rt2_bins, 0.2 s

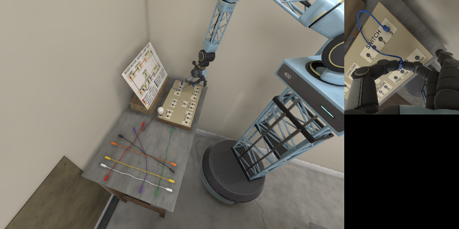R 362 -534 912, 10 -17 -98, -99 -11 -8, 6, tips 0 -18 157, 30 95 176, 0 11 160, -30 95 176. Base. Camera 820 333 1732, -20 -58 -79, -96 26 6

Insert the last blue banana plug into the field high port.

0 120 127 131 94 124 143 255 128 128 128 128 128 128 128 128 128 128 128 128 128 128 128
